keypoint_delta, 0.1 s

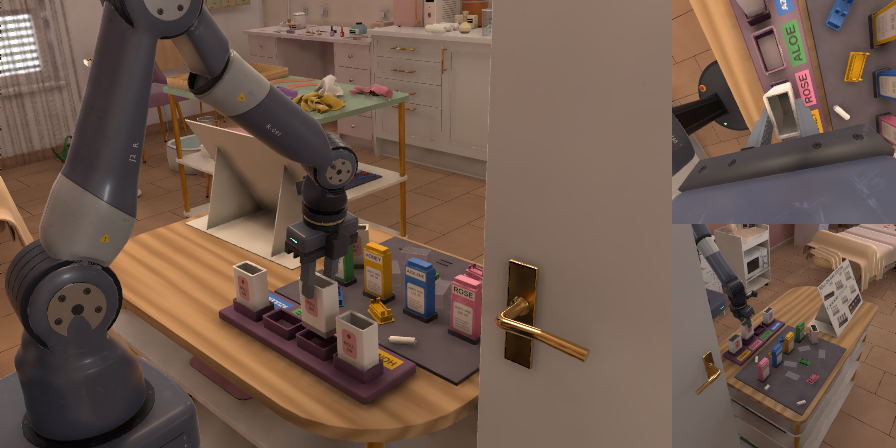R -54 509 986, -13 98 15, 75 -1 66, 33. Base. Camera 647, -2 38 93, 100 5 0

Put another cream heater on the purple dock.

R496505498524500522474500478 B500500500
